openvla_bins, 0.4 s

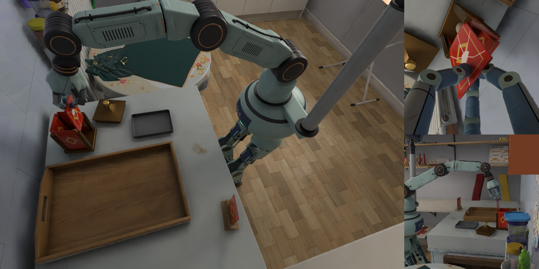R -430 -98 666, -43 53 73, -89 -11 -44, 0, tips 0 -9 146, 5 5 147, -6 5 146. Base. Camera 775, 7 -53 -85

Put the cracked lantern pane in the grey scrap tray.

145 123 126 130 141 120 17 128 128 128 128 128 128 128 128 128 128 128 128
